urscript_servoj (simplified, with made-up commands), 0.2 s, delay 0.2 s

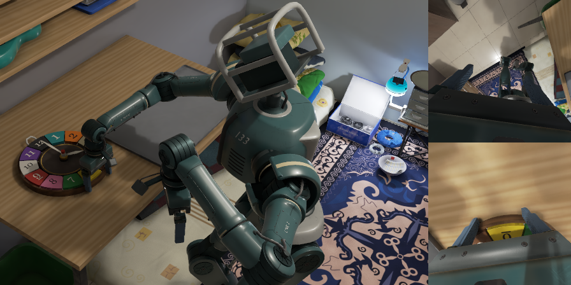R joints 53 45 -65 86 -115 86 -100, 492 -272 19, 0 0 -100, 69 72 0, 92. L joints 122 63 -85 118 -59 111 -118, 329 260 387, 0 0 -100, 0 -100 0, 110. Torso joints 375. Base. Camera 495 1154 1412, -20 -73 -65, -98 21 6
right: servoj([0.9258, 0.7840, -1.1292, 1.5017, -2.0027, 1.4990, -1.7449])
right: rq_move(41)
left: servoj([2.1365, 1.0934, -1.4902, 2.0632, -1.0384, 1.9404, -2.0587])
left: rq_move(0)
set_torso([0.375])
set_base([0.000, 0.000, 0.0000])

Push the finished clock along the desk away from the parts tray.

right: servoj([0.9958, 0.7298, -1.1230, 1.2308, -1.9850, 1.4688, -1.9486])
left: servoj([2.1361, 1.0920, -1.4906, 2.0624, -1.0387, 1.9401, -2.0586])
set_base([0.000, 0.000, -0.0001])
